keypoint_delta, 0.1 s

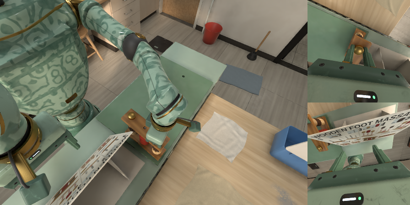R -191 360 80, 0 100 0, -58 0 -82, 80. L 40 505 192, -1 100 0, -45 -1 -90, 26. Base. Camera 1552, 4 84 55, 100 -4 0

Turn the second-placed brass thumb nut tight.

R500500500501500500500500500 L499500500506499529498499469
